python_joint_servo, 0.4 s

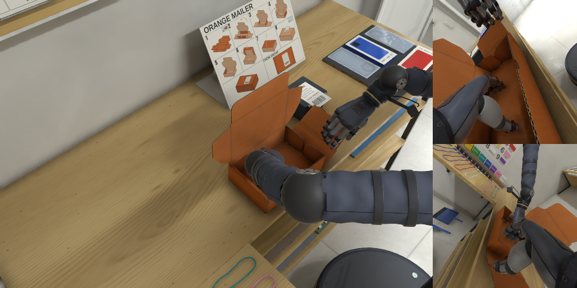R joints -7 34 -19 132 46 -62 -26, 368 -102 968, 19 14 -97, 46 86 21, 61, tips 15 8 124, 21 85 125, 4 85 125, -12 86 122, -27 88 109. L joints 81 22 -128 75 -30 23 84, 529 42 868, 17 -5 -98, 16 99 -3, 84, tips 15 3 125, 21 -96 125, 4 -96 125, -13 -97 122, -27 -94 107. Torso joints 826. Base. Camera 348 742 1855, 29 -58 -76, -89 -45 0
right.servo_j([-0.121, 0.587, -0.340, 2.312, 0.799, -1.090, -0.455])
right.gripper.move(0.061)
right.move_thumb(0.015, 0.008, 0.124)
right.move_index(0.021, 0.085, 0.125)
right.move_middle(0.004, 0.085, 0.125)
right.move_ring(-0.012, 0.086, 0.122)
right.move_little(-0.027, 0.088, 0.109)
left.servo_j([1.416, 0.376, -2.232, 1.302, -0.521, 0.407, 1.459])
left.gripper.move(0.084)
left.move_thumb(0.015, 0.003, 0.125)
left.move_index(0.021, -0.096, 0.125)
left.move_middle(0.004, -0.096, 0.125)
left.move_ring(-0.013, -0.097, 0.122)
left.move_little(-0.027, -0.094, 0.107)
torso.move(0.826)
base.move(0.000, 0.000, 0.000)

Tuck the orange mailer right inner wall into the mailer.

right.servo_j([-0.480, 0.534, -0.204, 2.378, 0.650, -0.708, -0.471])
right.gripper.move(0.062)
right.move_thumb(0.016, 0.008, 0.124)
left.servo_j([1.368, 0.364, -2.210, 1.247, -0.520, 0.424, 1.427])
left.move_little(-0.028, -0.098, 0.106)
